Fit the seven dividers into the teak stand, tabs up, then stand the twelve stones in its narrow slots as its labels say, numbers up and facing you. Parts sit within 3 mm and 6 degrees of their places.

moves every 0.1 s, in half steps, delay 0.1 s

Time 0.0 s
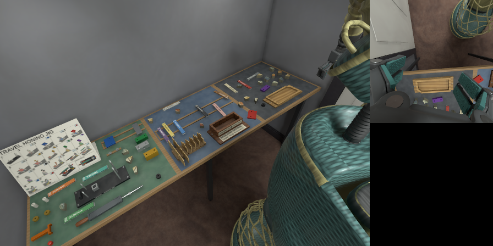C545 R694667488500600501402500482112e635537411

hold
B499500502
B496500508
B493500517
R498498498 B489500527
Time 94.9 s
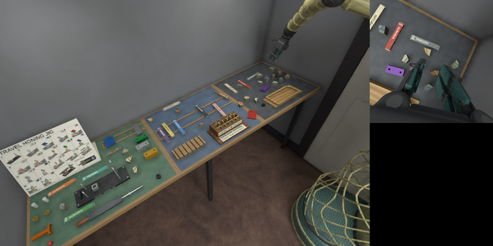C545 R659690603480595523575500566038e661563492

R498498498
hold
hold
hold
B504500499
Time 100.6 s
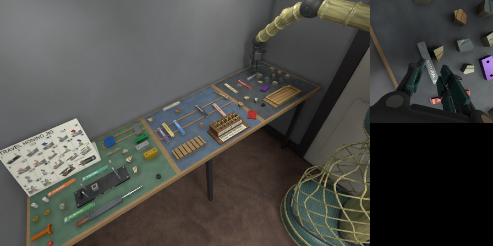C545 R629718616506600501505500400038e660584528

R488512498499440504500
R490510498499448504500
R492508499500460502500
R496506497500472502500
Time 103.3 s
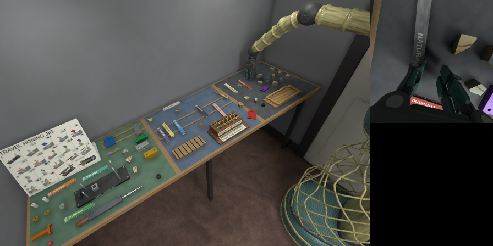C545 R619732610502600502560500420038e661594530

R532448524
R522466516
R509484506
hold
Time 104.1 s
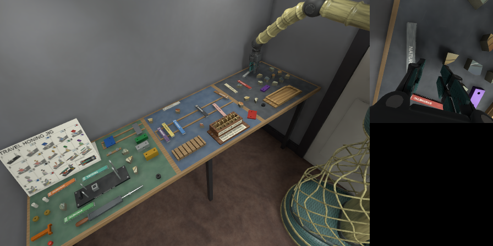C545 R626721616502600501561500421038e666586533

R461502558502476500500
R466500551500476500500
R478500533500482502500
R489498514502490502500
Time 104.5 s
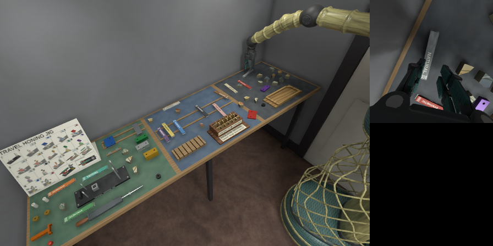C545 R618721627502600502572500431038e668602536

R495498503
hold
hold
hold
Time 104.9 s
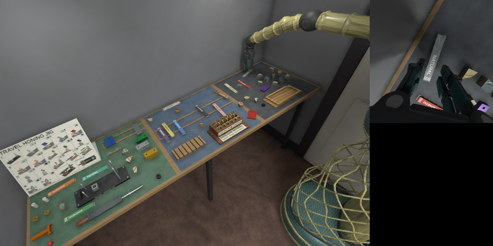C545 R617721629501600502575501434038e669606537

hold
R492510488500502500495
R482524478
R473544467500502500500
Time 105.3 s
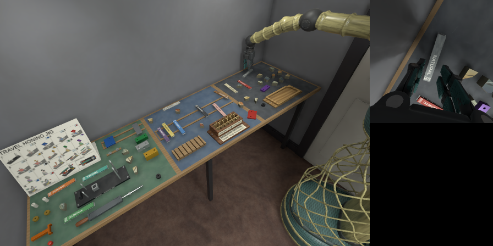C545 R616722629501600502575501434038e669606536

R470554464500502500500
R479550472500502500500
R490536488
R498518498
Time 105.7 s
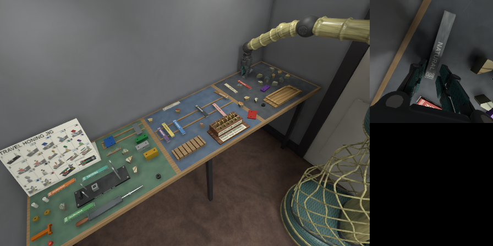C545 R611733622501600502574500433033e666613533

hold
hold
hold
R500498498
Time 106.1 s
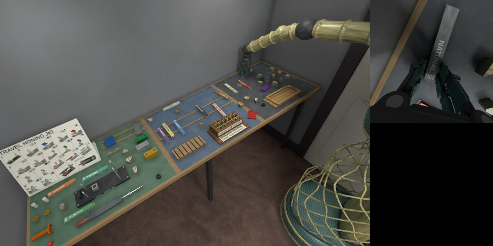C545 R611735622501600502574501433033e666616533

hold
R500498500500500500483
hold
hold
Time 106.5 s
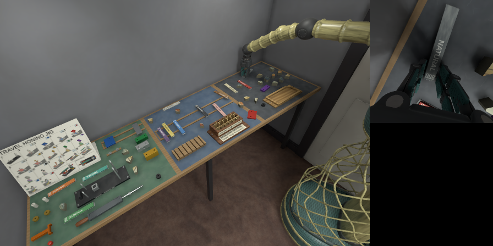C545 R611735622501600502574501433030e666616533

hold
R500488498
R500468498
R494442487500504502490e484430497
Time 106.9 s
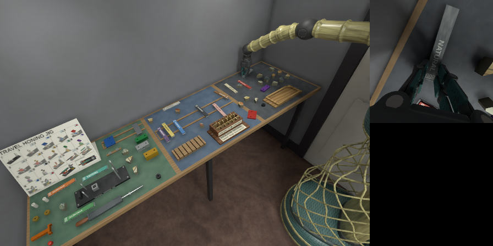C545 R611734622501600502574500433024e666615533

R486420467495510503500e479398490
R471420438493520507500
R455442409488528512500
R447462389485534518500
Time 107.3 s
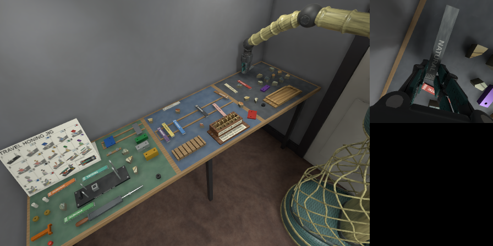C545 R608720615497600499568501427024e663595531

R444470384484536520500
R442468384484538522500e498414477
R444466384486536524500e505418481
R444464384487536526500e518422489
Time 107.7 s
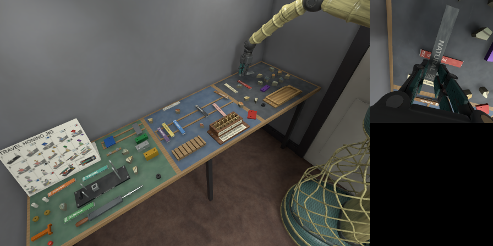C545 R596713592482598492546501411024e661574526

R444464384489538528500e533428500
R445464387490538531500e547438512
R445464387492536533500e562454527
R443464386494536533500e580484551
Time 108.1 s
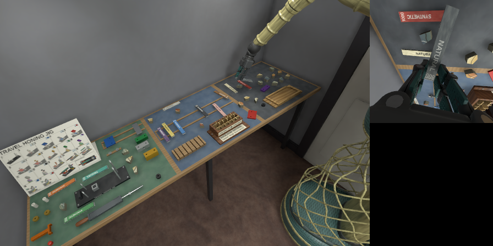C545 R585706567460591493520501402024e667559526

R443464386496538534500
R445462387500538535500e608560588
R445460389502536535500e596600586
R442458390506536536500
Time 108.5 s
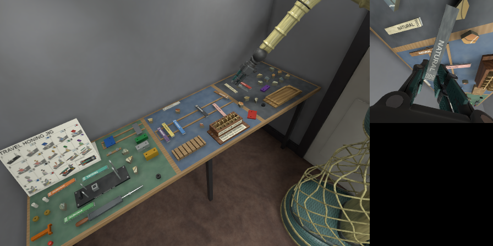C545 R573699542439579506491501400024e685561539

R442460390508538536500
R443460388510538534500
R443464386512538533500e431578479
R445468387515538531500e400570456
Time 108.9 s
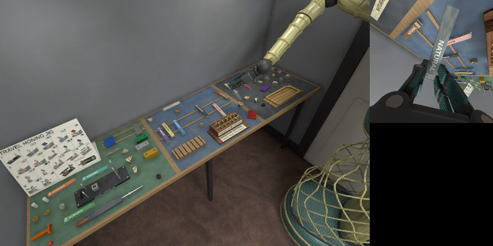C545 R561690519427562529465501406024e688581546

R445472387515538531500e380562434
R446474385517538528500e367554413
R446480383518540524500e359556391
R446484381520540522500e363558378
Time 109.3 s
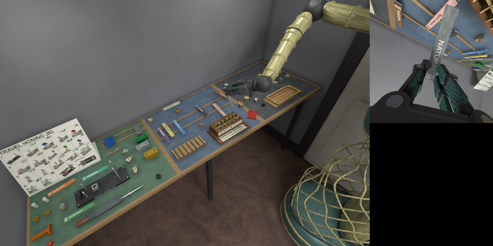C545 R550683495427542555440501420024e665594533

R449488379521538520500
R453494390523536520500
R458500405527530521500e408564366
R472512432531520522500e433560386
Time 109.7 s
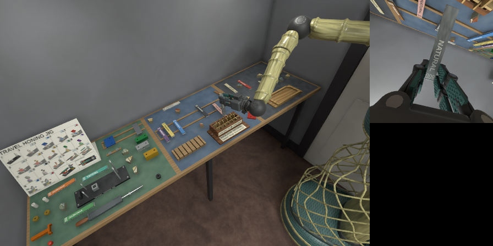C545 R540680471441521578420501439024e638605505

R488526467533510522500
R497534493527502517500
R500534502514500511500
R502528498505500505500
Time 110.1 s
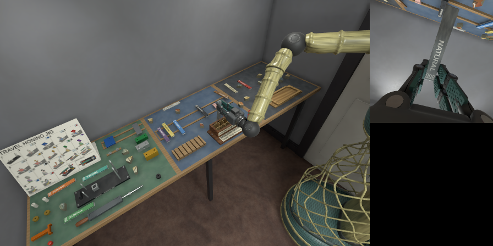C545 R536685462447495585415501447024e628616486

hold
R500502498
hold
hold
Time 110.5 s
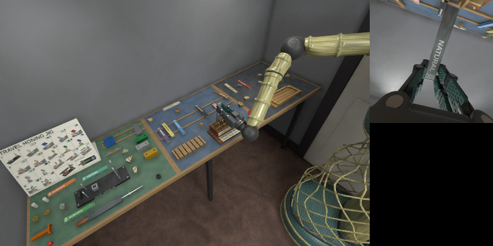C545 R536688461447491585415500447024e627619484

R500500500
hold
R500500500
hold
hold
R500500500
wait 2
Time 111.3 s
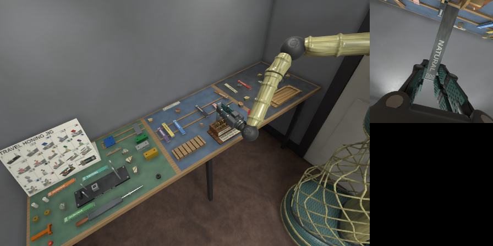C545 R536689462448492585415500447024e627619484

R502504500
R502508500
R502510500
R500510500
R500510498
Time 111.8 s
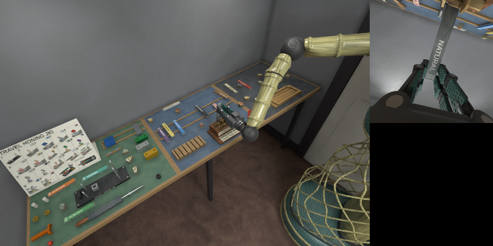C545 R536690462448492585415500447024e627620484

R500500500
hold
hold
hold
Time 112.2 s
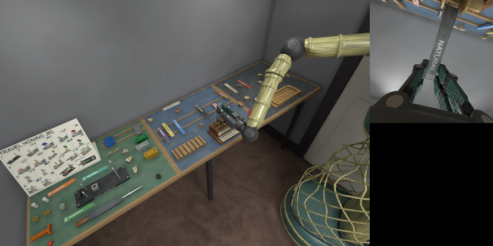C545 R536690462448491585415500447024e627620484

hold
hold
R500496500
R500494500
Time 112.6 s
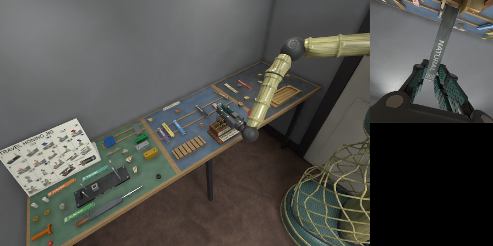C545 R536690462448491585415500447024e627620484

R500494500
R502496500
hold
hold
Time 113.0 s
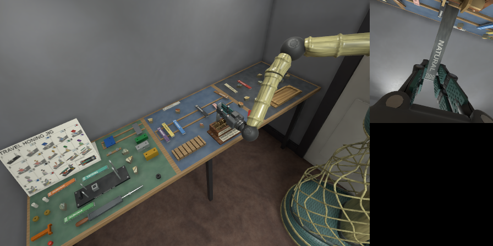C545 R536689462448492585415500447024e627619484

hold
R500502498
R500506498
R502510498
R502510498
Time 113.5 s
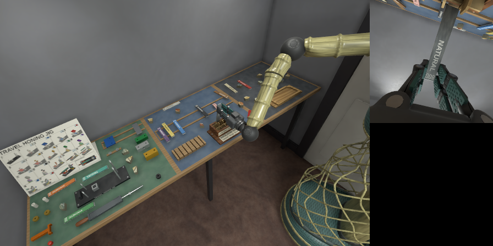C545 R536690462448492585415500447024e627620484

R502508498
R500506498
R500508500
R500508500
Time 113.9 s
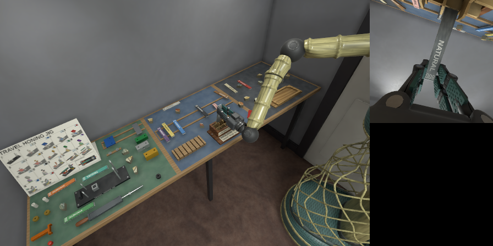C545 R536692462448492585415500447024e627621484

R500510502
R499510504498500498500
R497510504
R498508502
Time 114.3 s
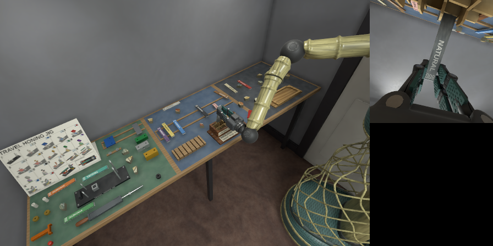C545 R536695462448493585415501447024e627622483

R500508502498500500500
R500510502
R500510502
R500510502500500498500
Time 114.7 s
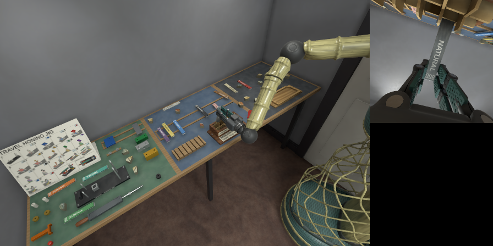C545 R536697463448494585415500447024e628624483

R500508502498500498500
R498508502
R498508502498500500500
R500510502
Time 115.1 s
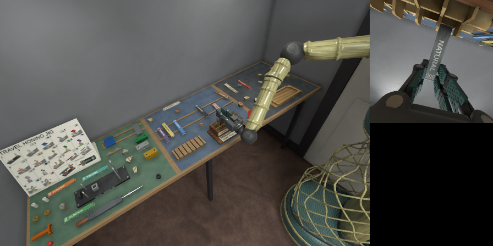C545 R536699463448495585415501448024e628625483

R500510502498500500500
R500510502
R500508500
R500510500
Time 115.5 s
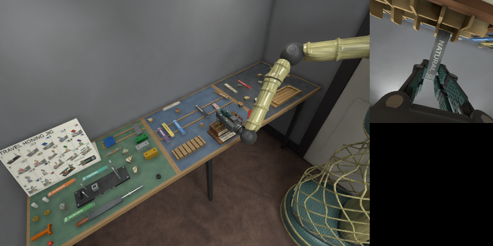C545 R535701464448497585415501448024e628626483

R500508500498500498500
hold
R500500500500500500500
R500500500
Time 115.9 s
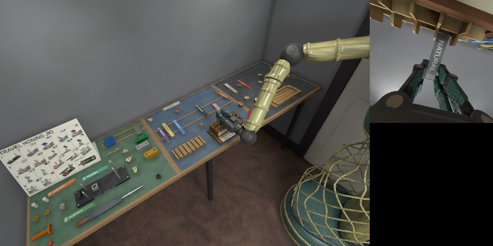C545 R535702464448498585415501448024e628627483

hold
R498500502498500500500
R497502504492500497500
R497502504491500494500
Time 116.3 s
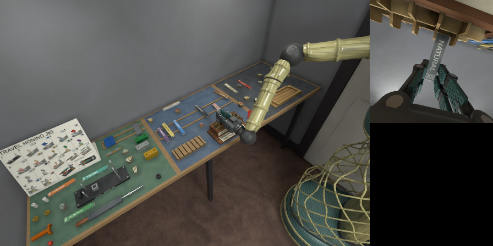C545 R535703464448499585415501448024e628627483

R500502500493500495500
R500502498
R500504498
R502504498
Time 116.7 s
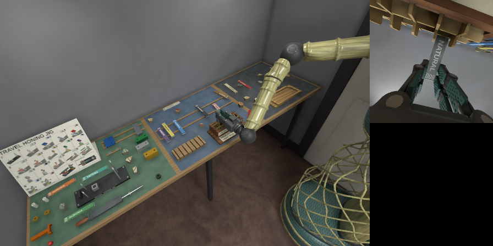C545 R535703464448503585415501448024e629627484

R502504498
hold
hold
R500500498498500500514
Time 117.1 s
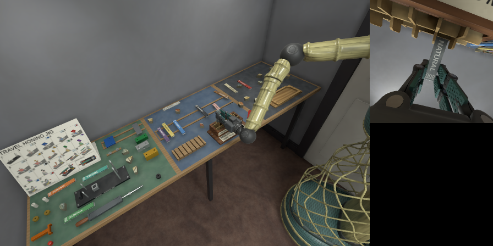C545 R535704464448503585415501448024e629627484

hold
hold
hold
R502500498
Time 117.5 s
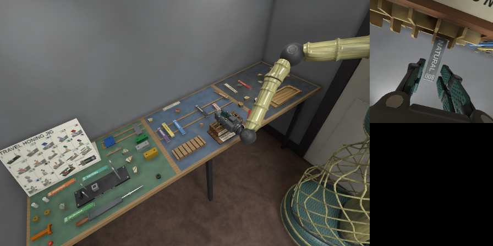C545 R535704464448504585415501448038e629627484

R503500494
R511498486e504506503
R521498475498500498500
R539498485487502492500
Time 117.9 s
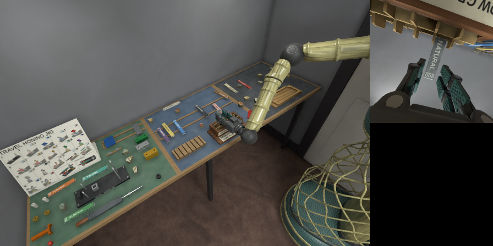C545 R536704462447504585415501447038e629628484

R563498513469504480500
R571500545452504471500
R557508567445504468500e577476626
R528516580441506467500e581488614
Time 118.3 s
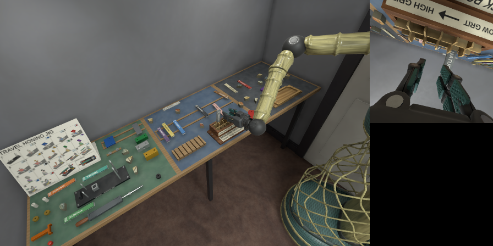C545 R549704466452534581414501449038e636623499

R501524587441506467500e576494595
R481526594439504467500e573502580
R470530598439504467500e564510562
R468532602439504467500e548518541
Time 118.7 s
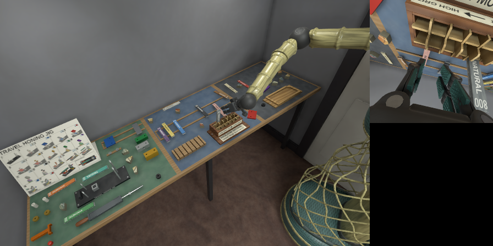C545 R548710485470575558412502452038e652622519

R466534602439504469500e529526521
R469534596440504471500e513534504
R472530588444502474500e498540487
R479524573453502479500
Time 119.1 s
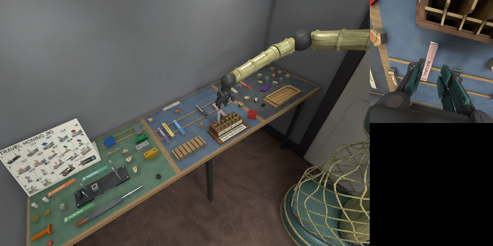C545 R542717505492598520411502454038e658628524

R487518552468502486500
R492512531481502493500
hold
R502500502498500500500
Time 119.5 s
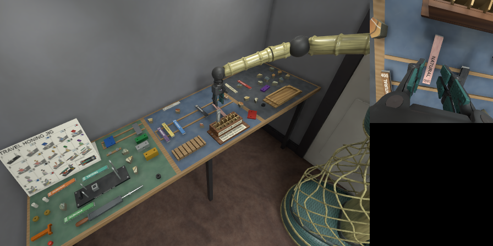C545 R539721515502600498411501455038e654634519

hold
hold
R492510511506500501495
R485520526508500501500
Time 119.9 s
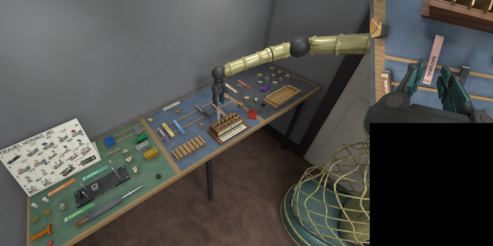C545 R539721516502600498411500455038e654634519

R479536537509498504500
R476546540511496506500
R485542530509498506500
R491530515506500503500
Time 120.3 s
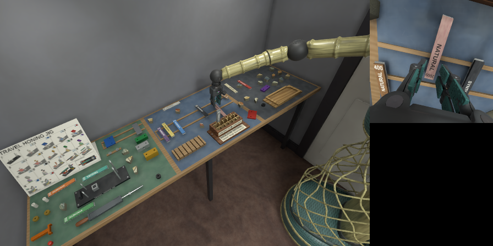C545 R534729523499600504411501453033e650637513

R497516506
hold
hold
hold
R500500498500500500483
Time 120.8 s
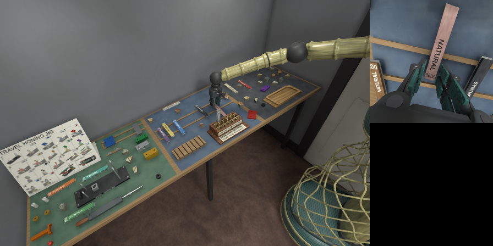C545 R534732524498600506411501454033e649639511

hold
hold
hold
R500496500
R500480500
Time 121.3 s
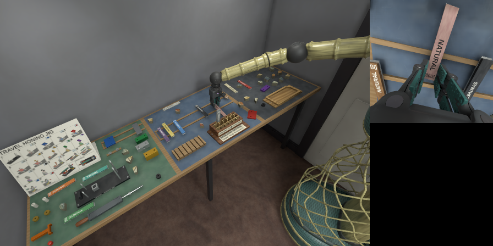C545 R534732524498600506411501454024e649639511

R500458498502500500500
R503428492508498503500
R507406483515498509500
R512406466526498515500e538440558
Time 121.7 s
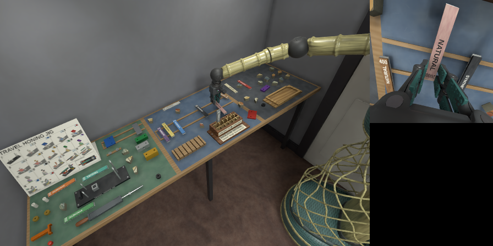C545 R534721523496599510412501453024e651634516

R515418450537498519500e534440547
R516424434546498525500e519438532
R514418423552498528500e503436515
R514418413556496528500
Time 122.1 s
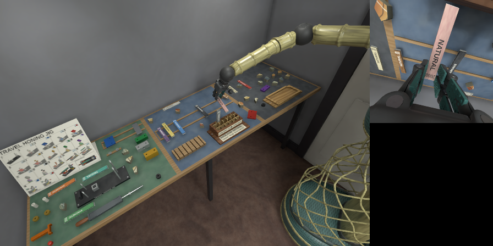C545 R537703512479590539412501452024e658620526

R512420409556496530500
R509426404556496530500
R508432400556498530500e441470443
R509448392556498530500e430486425
